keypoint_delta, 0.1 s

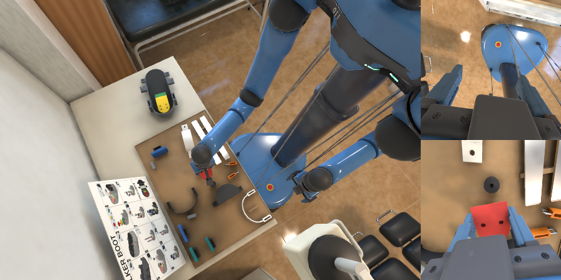R -41 1064 245, 0 100 -1, 87 0 50, 57. L 353 1017 148, 0 100 0, -50 0 87, 94. Base. Camera 1121, -1 94 34, 100 1 0

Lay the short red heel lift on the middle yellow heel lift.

R500489500509501505491501495 L500500500 B500500500
